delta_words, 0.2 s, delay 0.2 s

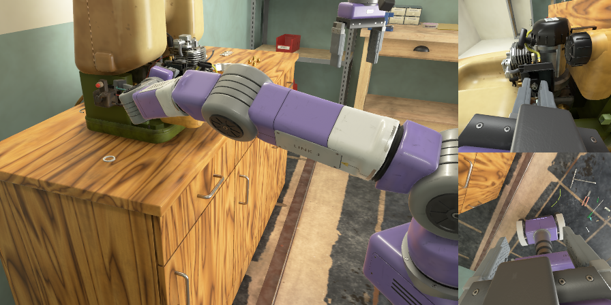R 291 201 895, 0 100 0, 92 0 39, 94. L -149 274 1003, 17 0 99, -28 96 5, 16. Camera 1315, 0 44 90, 100 -1 0

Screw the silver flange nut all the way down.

R right 0 L left 1 tipnear 2 tipright 11 close 16
